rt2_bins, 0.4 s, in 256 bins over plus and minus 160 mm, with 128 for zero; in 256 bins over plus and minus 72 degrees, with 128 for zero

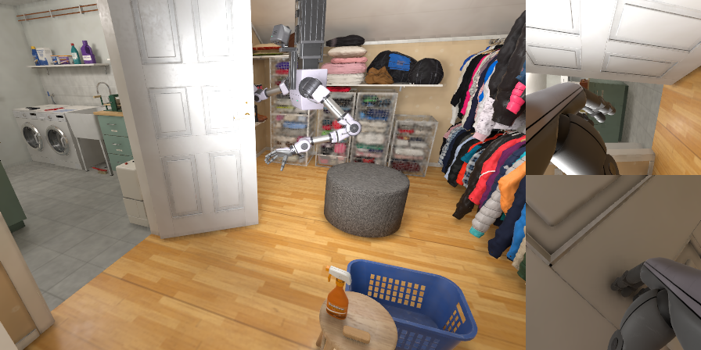R 474 -299 1314, -60 77 -22, 78 62 0, 96, tips 15 -12 123, 26 104 125, 5 107 125, -16 107 122, -40 103 103. L 305 325 803, 64 34 -69, -60 78 -17, 96, tips 15 12 123, 26 -105 124, 5 -106 125, -16 -106 122, -40 -102 103. Base. Camera 634 1799 1394, -15 -90 -40, -98 18 -2

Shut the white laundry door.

0 165 209 124 134 128 134 0 128 128 128 128 129 127 128 128 128 128 128 128 128 128 128 128 128 128 128 128 128 0 128 128 128 128 128 128 128 128 128 128 128 128 128 128 128 128 128 128
